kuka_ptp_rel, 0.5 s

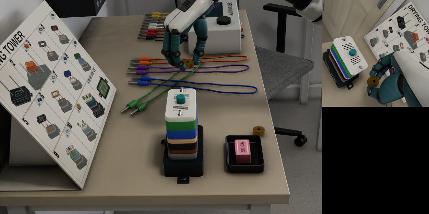R joints 31 33 92 47 -88 -19, 547 -384 1029, 0 0 -100, 91 41 0, 19, tips 15 30 124, 23 64 125, 6 64 125, -10 43 56, -22 42 51. Torso joints 424. Base. Camera 599 524 1441, 1 -87 -50, -100 3 -8

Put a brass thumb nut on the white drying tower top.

PTP_REL {A1 11.41, A2 -6.19, A3 -15.54, A4 6.10, A5 -11.85, A6 -30.10}
GRIP(3.0)
SET_thumb({thumb_x -0.3, thumb_y 5.8, thumb_z -2.7})
SET_index({index_x -0.4, index_y -2.0, index_z -1.0})
SET_middle({middle_x 0.3, middle_y -2.3, middle_z -1.6})
